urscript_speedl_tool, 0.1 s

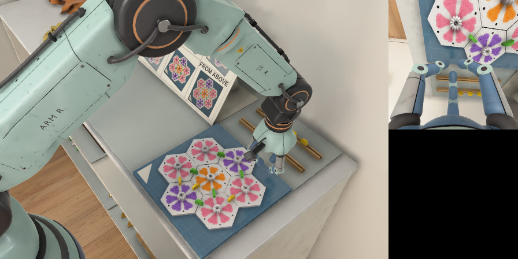R 180 700 541, 2 100 5, -25 -5 97, 20, tips 0 -18 147, 15 9 147, -16 9 146. Base. Camera 776, 0 73 68, 100 1 0

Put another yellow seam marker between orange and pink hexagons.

speedl(in_tool([-0.189, 0.069, 0.014, 0.01, -0.07, -1.12]), a=5)
rq_move(220)
set_thumb([0.000, 0.000, 0.000])
set_index([0.000, 0.000, 0.000])
set_middle([0.000, 0.000, 0.000])
set_base([0.000, 0.000, 0.00])
